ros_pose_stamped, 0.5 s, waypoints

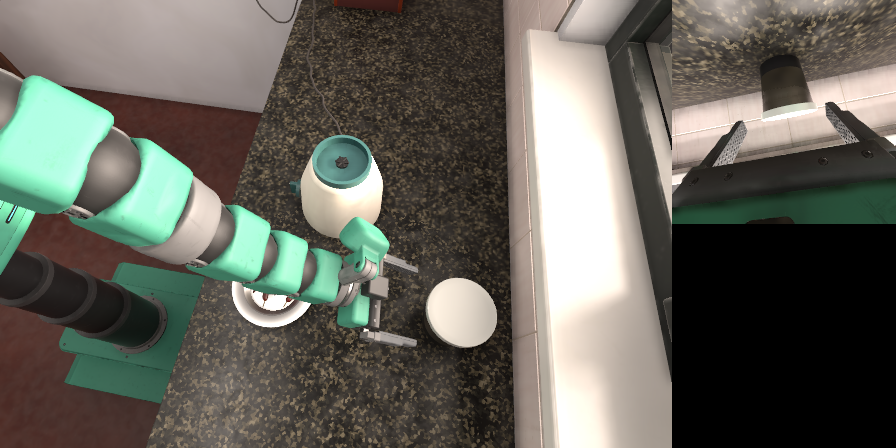R 812 48 122, 84 5 -53, -6 100 0, 110. Camera 724 -115 729, -8 43 -90, 98 18 -1
pose: {position: {x: 0.8118, y: 0.0481, z: 0.1222}, orientation: {x: -0.028, y: 0.875, z: 0.013, w: 0.482}}
gripper: {position: 0.1100}

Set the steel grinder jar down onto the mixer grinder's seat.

pose: {position: {x: 0.9020, y: 0.0565, z: 0.0666}, orientation: {x: -0.028, y: 0.875, z: 0.013, w: 0.483}}
